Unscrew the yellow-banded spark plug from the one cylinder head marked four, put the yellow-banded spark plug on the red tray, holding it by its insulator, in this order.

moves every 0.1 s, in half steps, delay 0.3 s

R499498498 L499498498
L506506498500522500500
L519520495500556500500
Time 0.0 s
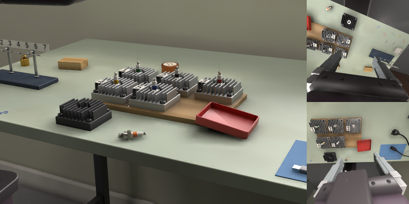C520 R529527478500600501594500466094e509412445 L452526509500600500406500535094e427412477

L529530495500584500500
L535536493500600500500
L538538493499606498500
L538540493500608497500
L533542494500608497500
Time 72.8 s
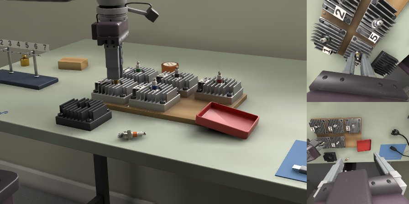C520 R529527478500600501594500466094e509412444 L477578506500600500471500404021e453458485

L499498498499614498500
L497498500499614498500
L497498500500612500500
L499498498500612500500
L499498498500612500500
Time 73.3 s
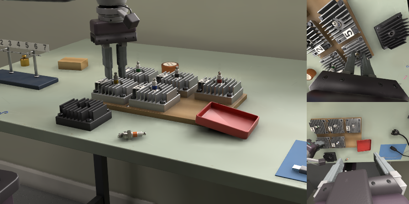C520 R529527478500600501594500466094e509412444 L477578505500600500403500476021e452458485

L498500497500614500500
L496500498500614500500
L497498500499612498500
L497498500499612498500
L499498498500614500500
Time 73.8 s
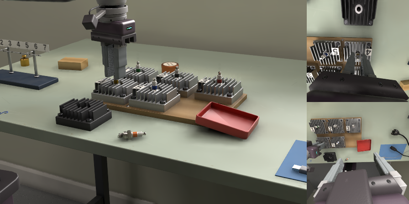C520 R529527478500600501594500466094e509412444 L477578505500600500429500571021e452458485

L499498498500614500500
L499498498500612500500
L497498500500612500500
L497498500500612500500
L499498498499614498500
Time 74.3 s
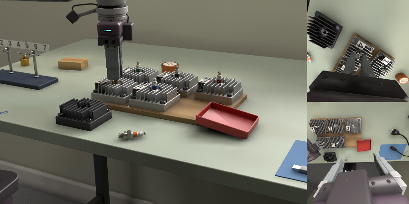C520 R529527478500600501594500466094e509412444 L477578505500600500524500597021e452458485

L499498498500614497500
L497498500500612497500
L497498500500612500500
L499498498500612500500
L499498498500606500479
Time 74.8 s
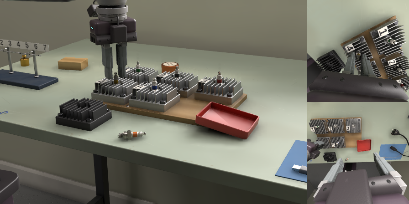C520 R529527478500600501594500466094e509412444 L477578505500600500596500529021e452458485

L497498500500564500500
L497498500500510500500
L497498500502452499500
L497498500502410499500
L496498498500390500500
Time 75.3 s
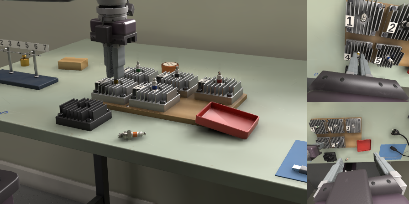C520 R529527478500600501594500466094e509412444 L477578505499600500583500444010e452458485

L497498500500386500500
L497498500500386500500
L496498498501386502500
L496498498500386503500
L496498498498386501500
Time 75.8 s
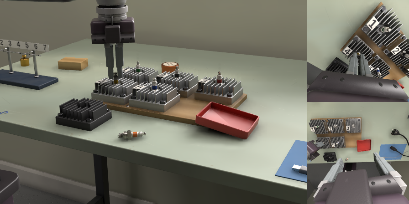C520 R529527478500600501594500466094e509412444 L477578505500600500599500515010e452458485

L496498498500386500500
L496498498500386500500
L498498497500388500500
L498498497500388500500
L499498498500386500500
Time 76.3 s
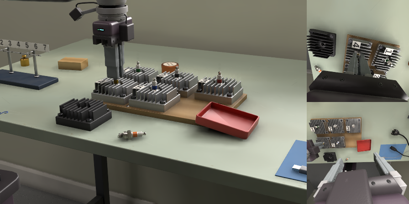C520 R529527479500600501594500466094e509412444 L477578506500600500538500592009e452458485

L499498498500386500500
L499498498500386500500
L497498500500386500500
L497498500500386500500
L497498500500386500500
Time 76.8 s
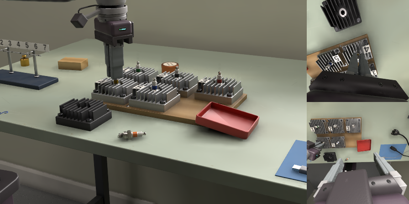C520 R529527478500600501594500466094e509412444 L477578505500600500441500581010e452458485

L497498500500386500500
L497498500500386500500
L497498500501388502500
L496496498501388502500
L496496498502386499500
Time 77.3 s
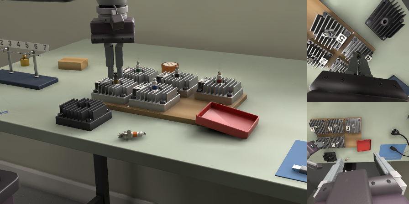C520 R529527478500600501594500466094e509412444 L477577505500600500400500491010e452458485

L496496498502386499500
L496496498500386500500
L498496497498386501500
L498494497500386500500
L498494497501394502500
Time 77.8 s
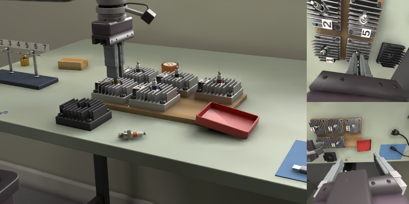C520 R529527479500600501594500466094e509412444 L477577506501600500457500410009e452458485

L499494498501432502500
L499494498500474500500
hold
hold
L499498498
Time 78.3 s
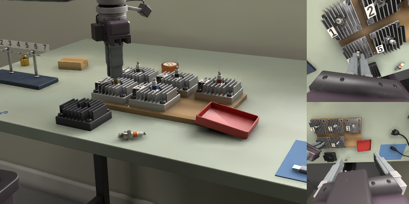C520 R529527479500600501594500466094e509412444 L477577505500600500544500410009e452458485

hold
hold
hold
L499496498500504500512
L499496498500516500500
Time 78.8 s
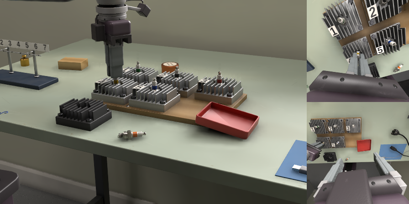C520 R529527478500600501594500466094e509412444 L477577505500600500545500411009e452458485

L499496498500552500500
L496500498499590498500
L497500500499608498500
L497502500500612500500
L499500498500614500500
L499500498499614498500
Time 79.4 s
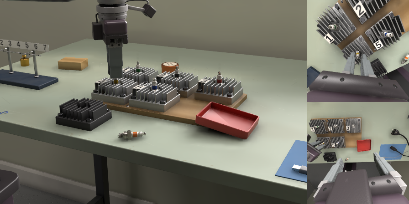C520 R529527478500600501594500466094e509412444 L477577505500600500511500401021e452458485

L497500500499614498500
L496502498500612500500
L498502497500612500500
L499500498500612500500
L497500500500614500500
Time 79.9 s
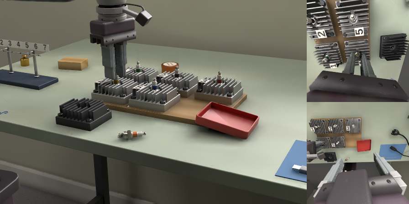C520 R529527478500600501594500466094e509412444 L477577506500600500421500439021e452458485

L497500500499614498500
L497502500499612498500
L499500498500612500500
L499500498500614500500
L499500498500614500500
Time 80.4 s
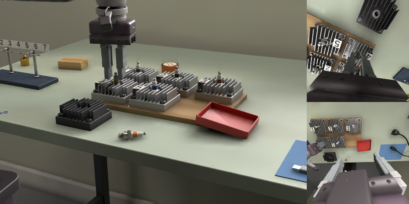C520 R529527478500600501594500466094e509412444 L476578505500600500407500537021e452459485

L497500500500612500500
L499500498500612500500
L499500498500614500500
L497502500500614500500
L497500500499612498500
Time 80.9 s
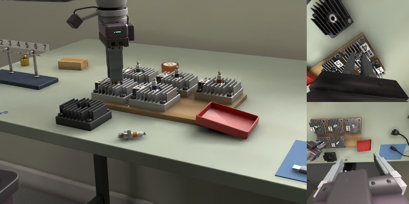C520 R529527478500600501594500466094e509412444 L477579505500600500483500599021e452459485

L497500500499612498500
L499500498502614499500
L498502497502614499500
L498500497500612500500
L497500500500612500500
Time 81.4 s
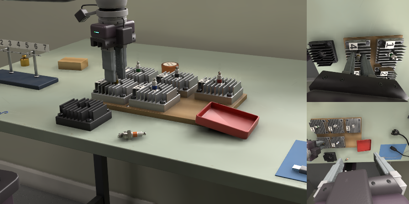C520 R529527478500600501594500466094e509412444 L477579506500600499576501566021e452460485

L498500501499614498500
L497502500499606498500
L498500497500566500500
L498498497500526500500
hold
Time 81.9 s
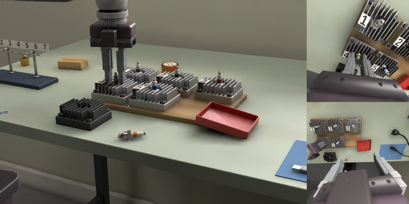C520 R529527478500600501594500466094e509412444 L477580506500600500595500469021e453461485

L497498500500498500479
hold
hold
hold
hold
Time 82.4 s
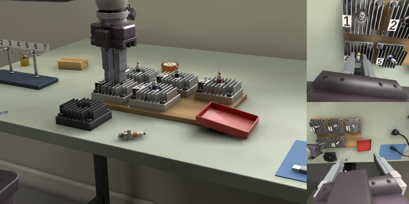C520 R529527478500600501594500466094e509412444 L477580505500600500581500442011e453461485

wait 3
L497500500500498500500
L497500500502496499500
L497500500502494499500
L497500500500494500500
L497500500500494500500
L497500500500492500500
L497500500500492500500
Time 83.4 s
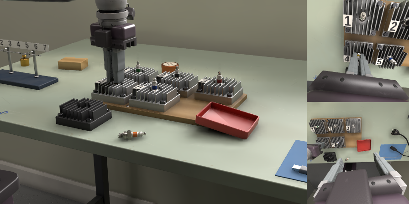C520 R529527478500600501594500466094e509412444 L477580505500600500583500444009e453461485

L497500500500490500500
L497500500500486500500
L497500500500484500500
L497500500500482500500
L497500500500476500500
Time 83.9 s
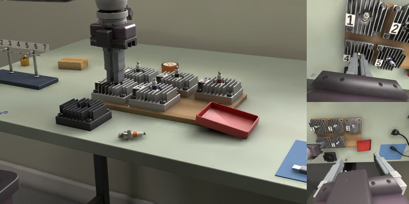C520 R529527478500600501594500466094e509412444 L477580505500600500586500450009e453461485

L497500500500474500500
L497500500501472502500
L497500500501472502500
L496500498500472500500
L496498498502474499500
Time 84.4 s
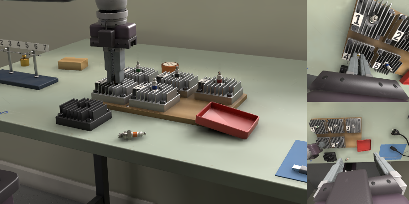C520 R529527478500600501594500466094e509412444 L477580505500600499594500466010e453461485

L496498498500484500500
hold
hold
L497498500500500500510
L497498500500500500508
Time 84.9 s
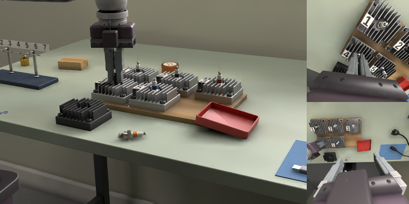C520 R529527478500600501594500466094e509412444 L477580505500600500599500488009e453461485

hold
hold
hold
hold
L499498498500502500500
L499492498500516500500
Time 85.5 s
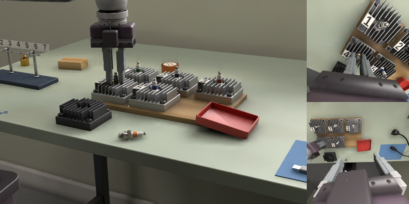C520 R529527478500600501594500466094e509412444 L477580505500600500599500488017e453461485

L497484500500530500500
L497480500502536499500
L500480500502538499500
L499488498500538500500
L499494498500538500500
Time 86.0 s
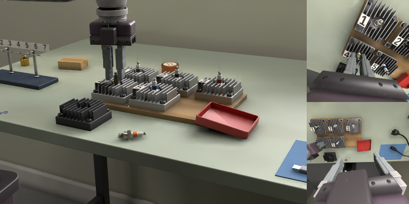C520 R529527478500600501594500466094e509412444 L477578506500600500597500474017e452459485

L497498500500532500500
L499498498500524500500
L499498498500512500500
L499498498500504500500
L497498500
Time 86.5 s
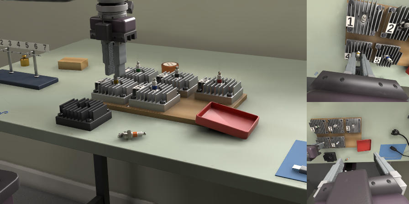C520 R529527478500600501594500466094e509412444 L477576506500600500584500445017e452457485

L497500500500500500492
hold
hold
hold
hold
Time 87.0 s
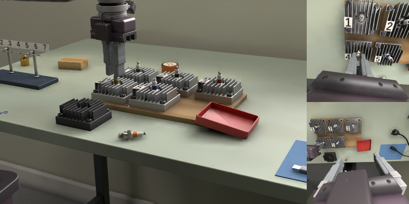C520 R529527478500600501594500466094e509412444 L477576506500600500581500442008e452457485

hold
L499502498
L499508498
L497512500
L497518500
L497520500500500500497
L496520498500500500508
L496512498
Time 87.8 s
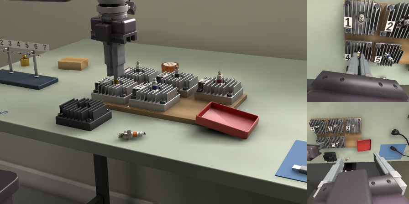C520 R529527478500600501594500466094e509412444 L477577506500600500582500442010e452458485

L496514498
L496514498500498500500
L496514498500496500500
L496514498500494500500
L496516498500490500500
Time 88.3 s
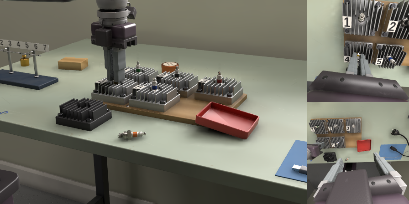C520 R529527479500600501594500466094e509413444 L477580506500600500581500442011e453461485

L496518498500484500500
L496520498500478500500
L496522498500472500500
L496522498500468500500
L495522497498464501500
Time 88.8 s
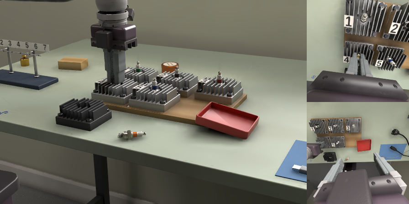C520 R529527478500600501594500466094e509413444 L477581506500600500585500447010e453462486

L496522495498464501500
L496522495500466500500
L496522495500468500500
L496522495498476501500
L496522495498486501500
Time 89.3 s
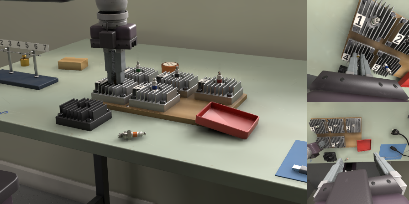C520 R529527478500600501594500466094e509413444 L477581506500600500596500472011e453462486

hold
hold
L499506498500500500510
L496510495500500500507
L496504495
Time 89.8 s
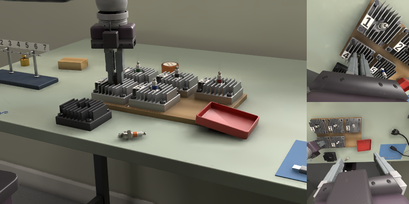C520 R529527478500600501594500466094e509413444 L477581506500600500599500488010e453462486

L499500496
L501494494497510500500
L501490494499524498500
L499490498500544500500
L497496500500558500500
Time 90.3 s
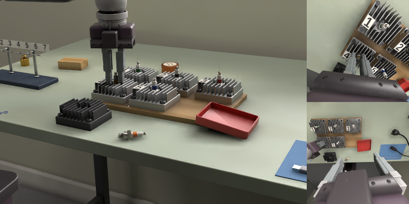C520 R529527479500600501594500466094e509413444 L476581506500600501599500488018e453461485

L497498500499556498500
L497498500499544498500
L499498498500524500500
hold
hold
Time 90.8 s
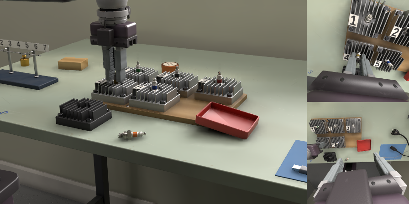C520 R529527478500600501594500466094e509412444 L477579506500600500587500451017e453460485

hold
L497492500
L497486500
L497486500
L497488500
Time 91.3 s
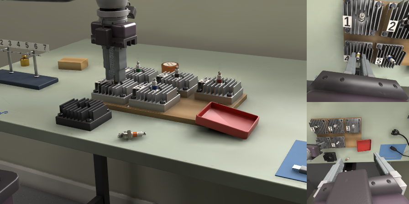C520 R529527478500600501594500466094e509412444 L477579506500600500582500442017e453460485

hold
L499496498
hold
L499498498500502500491
hold
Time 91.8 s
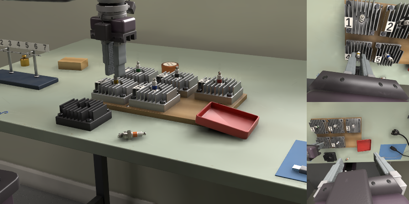C520 R529527478500600501594500466094e509412444 L477576506500600500582500443017e452457485

hold
L497498500502500499497
hold
hold
L497500500500498500503
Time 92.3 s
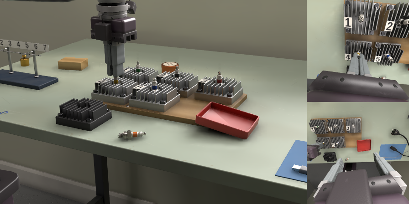C520 R529527478500600501594500466094e509412444 L477576506500600500581500442006e452457485

L497504500
L497506500500500500497
L496506498
L496508498
L496512498
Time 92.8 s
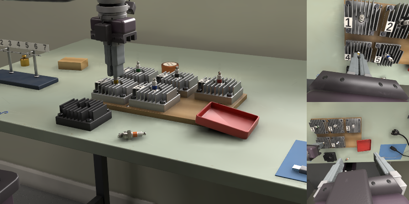C520 R529527478500600501594500466094e509412444 L477577506500600500582500442006e452458485

hold
hold
L496514498
L496516498
L496518498
L496522498
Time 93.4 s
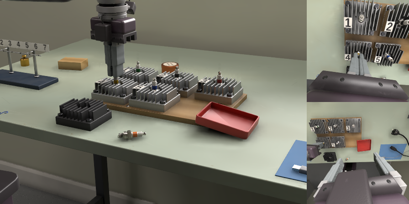C520 R529527478500600501594500466094e509413444 L477577506500600500581500442005e452458485

L496524498
hold
L496526498498498501500
L496526498498494501500
L496526498500490500500
L496526498500488500500
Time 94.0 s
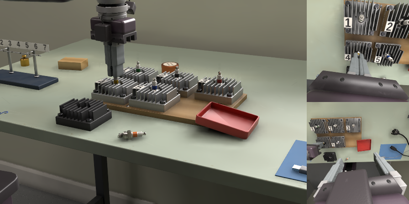C520 R529527478500600501594500466094e509413444 L477577506500600501581500442005e452458485

L496526498500482500500
L496526498498476501500
L496526498498472501500
L496526498500468500500
L496526498500466500500
